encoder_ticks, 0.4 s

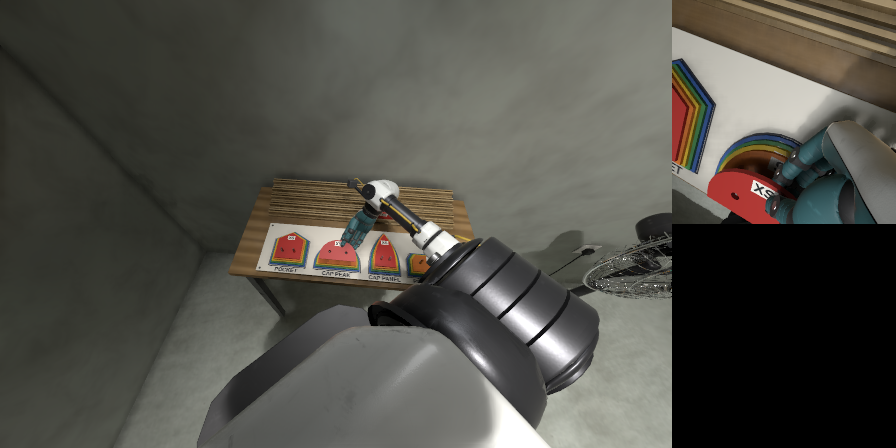R joints -1 40 93 74 -88 59, 344 -302 58, -30 88 -37, 45 -21 -86, 0, tips 17 41 124, 21 55 126, 4 52 126, -12 50 121, -27 49 109. Torso joints 427. Base. Head -37 55. Camera 50 -49 727, 46 -34 -82, -60 -80 0
2038,2498,3101,2893,1051,2719,0,17,41,124,21,55,126,4,52,126,-12,50,121,-27,49,109,427,0,0,2048,1628,2670

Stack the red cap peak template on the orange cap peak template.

1999,2496,3150,2838,1108,2718,0,16,78,102,19,28,111,5,38,118,-11,48,120,-27,50,109,427,0,0,2048,1628,2669
